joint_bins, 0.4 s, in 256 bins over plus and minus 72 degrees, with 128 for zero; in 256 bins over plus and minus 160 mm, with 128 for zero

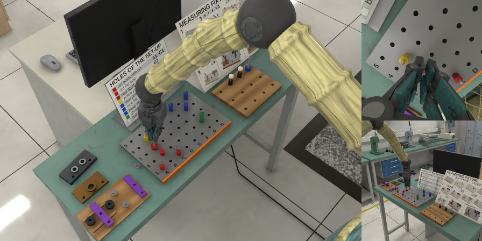R joints 119 -3 13 84 -16 -36 82, 837 -76 88, 0 1 -100, -87 -50 -1, 6. Torso joints 767. Camera 136 357 1212, 48 -38 -79, -64 -77 -3

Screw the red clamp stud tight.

131 115 113 131 161 131 195 0 129
